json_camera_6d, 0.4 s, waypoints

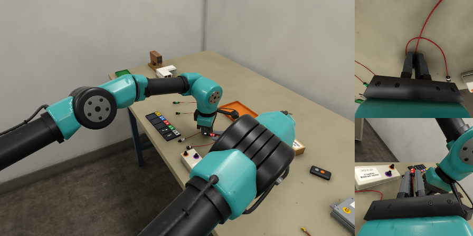R 131 60 767, -94 -17 28, 21 -97 12, 9. L 118 52 912, 8 74 67, -36 65 -67, 11. Camera 600, -4 -81 -59
{"right": {"position": [0.131, 0.060, 0.767], "rotation": [-0.256, -0.169, -0.952, 0.206, -0.971, 0.117], "gripper": 0.009}, "left": {"position": [0.118, 0.052, 0.912], "rotation": [0.931, 0.183, -0.317, -0.356, 0.650, -0.671], "gripper": 0.011}}

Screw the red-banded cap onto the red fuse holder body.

{"right": {"position": [0.131, 0.060, 0.767], "rotation": [-0.256, -0.169, -0.952, 0.206, -0.972, 0.117], "gripper": 0.000}, "left": {"position": [0.108, 0.030, 0.882], "rotation": [0.998, -0.025, -0.064, -0.030, 0.677, -0.735], "gripper": 0.000}}
